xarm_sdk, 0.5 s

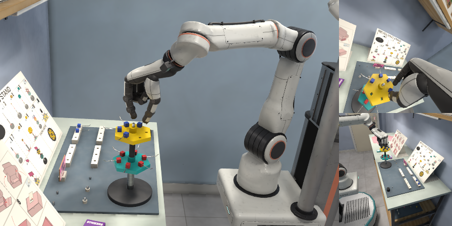R 514 105 269, 2 -2 -100, 83 -56 3, 9, tips 22 45 177, 22 88 178, 9 62 104, -14 57 90, -31 56 83. Base. Camera 543 1111 721, -11 -91 -40, -99 8 9
arm.set_servo_cartesian([514.5, 104.6, 269.1, 178.2, 0.1, 55.8])
arm.set_gripper_position(55)
arm.move_thumb(21.5, 44.8, 176.6)
arm.move_index(22.0, 88.1, 177.9)
arm.move_middle(8.7, 61.8, 103.6)
arm.move_ring(-14.0, 57.2, 89.5)
arm.move_little(-30.5, 55.6, 82.7)
base.move(0.0, 0.0, 0.0)

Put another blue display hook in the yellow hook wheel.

arm.set_servo_cartesian([519.1, 51.1, 290.0, 178.2, 0.2, 54.8])
arm.set_gripper_position(56)
arm.move_thumb(21.6, 44.8, 176.6)
arm.move_index(22.3, 87.7, 177.7)
arm.move_middle(9.2, 61.9, 105.5)
arm.move_ring(-13.9, 57.0, 94.3)
arm.move_little(-29.5, 55.6, 84.7)
base.move(0.0, 0.1, 0.0)
